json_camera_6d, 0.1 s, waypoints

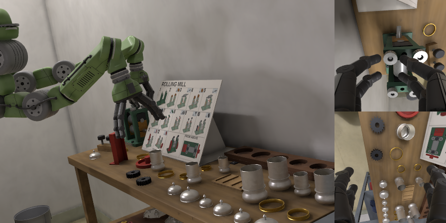R -86 43 1355, 37 92 10, 80 -37 47, 126, tips 18 -74 147, 18 74 147, -18 74 147, -18 -74 147. L -114 -37 1900, 13 96 26, -88 23 -41, 32, tips 19 24 146, 18 -24 146, -18 -24 147, -18 24 146. Base. Camera 430, -17 -97 -16
{"right": {"position": [-0.086, 0.043, 1.355], "rotation": [-0.469, 0.089, 0.879, 0.804, -0.370, 0.466], "gripper": 0.126, "thumb": [0.018, -0.074, 0.147], "index": [0.018, 0.074, 0.147], "middle": [-0.018, 0.074, 0.147], "ring": [-0.018, -0.074, 0.147]}, "left": {"position": [-0.114, -0.037, 1.900], "rotation": [0.451, 0.176, -0.875, -0.883, 0.226, -0.410], "gripper": 0.032, "thumb": [0.019, 0.024, 0.146], "index": [0.018, -0.024, 0.146], "middle": [-0.018, -0.024, 0.147], "ring": [-0.018, 0.024, 0.146]}, "base": [0.000, 0.000, 0.000]}

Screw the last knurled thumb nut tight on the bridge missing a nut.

{"right": {"position": [-0.086, 0.042, 1.355], "rotation": [-0.468, 0.093, 0.879, 0.804, -0.368, 0.467], "gripper": 0.126, "thumb": [0.018, -0.074, 0.147], "index": [0.018, 0.074, 0.147], "middle": [-0.018, 0.074, 0.147], "ring": [-0.018, -0.074, 0.147]}, "left": {"position": [-0.118, -0.036, 1.898], "rotation": [0.664, 0.115, -0.739, -0.741, 0.238, -0.628], "gripper": 0.032, "thumb": [0.019, 0.024, 0.146], "index": [0.018, -0.025, 0.147], "middle": [-0.018, -0.023, 0.146], "ring": [-0.018, 0.023, 0.146]}, "base": [0.000, 0.000, 0.000]}
